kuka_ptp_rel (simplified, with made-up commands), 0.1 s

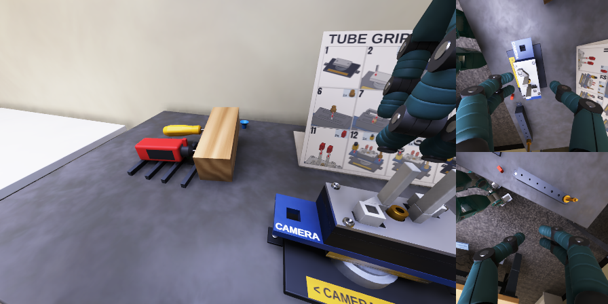R joints 77 96 -47 124 112 -99 83, 329 -329 275, 0 -1 -100, 85 -53 0, 22, tips 0 -20 145, 12 19 146, -12 20 147. L joints 119 48 -97 116 -70 69 99, 355 50 193, 0 0 -100, 97 25 0, 58, tips 0 38 146, 12 -38 147, -12 -37 147. Torso joints 485. Base. Head 46 34. Camera 170 63 239, 57 59 -57, 72 -70 0

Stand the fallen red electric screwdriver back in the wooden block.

R: PTP_REL {A1 0.05, A2 -0.10, A3 -0.01, A4 -0.06, A5 -0.03, A6 -0.06, A7 0.04}
L: PTP_REL {A1 -0.20, A2 2.21, A3 -0.30, A4 0.82, A5 -0.13, A6 0.28, A7 -0.23}
L: GRIP(59.0)
